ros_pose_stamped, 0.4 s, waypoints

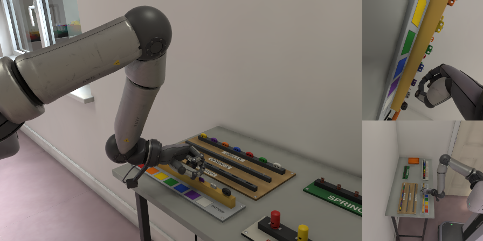R 469 -203 830, 36 -81 -46, 93 36 10, 0, tips 14 35 90, 16 45 91, 6 37 57, -8 35 51. Base. Camera 8 -771 1265, 54 75 -38, 80 -60 -5
pose: {position: {x: 0.4690, y: -0.2028, z: 0.8297}, orientation: {x: 0.504, y: 0.692, z: -0.258, w: 0.448}}
gripper: {position: 0.0000}
thumb: {thumb_x: 0.0144, thumb_y: 0.0351, thumb_z: 0.0902}
index: {index_x: 0.0158, index_y: 0.0446, index_z: 0.0913}
middle: {middle_x: 0.0056, middle_y: 0.0369, middle_z: 0.0568}
ring: {ring_x: -0.0082, ring_y: 0.0349, ring_z: 0.0507}
base: {forward: 0.0000, left: 0.0000, turn_left: 0.000}

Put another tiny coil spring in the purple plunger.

pose: {position: {x: 0.4772, y: -0.2040, z: 0.8373}, orientation: {x: 0.521, y: 0.688, z: -0.258, w: 0.435}}
thumb: {thumb_x: 0.0144, thumb_y: 0.0310, thumb_z: 0.0902}
index: {index_x: 0.0148, index_y: 0.0476, index_z: 0.0913}
middle: {middle_x: 0.0056, middle_y: 0.0379, middle_z: 0.0600}
ring: {ring_x: -0.0082, ring_y: 0.0340, ring_z: 0.0547}
base: {forward: -0.0001, left: -0.0001, turn_left: 0.000}
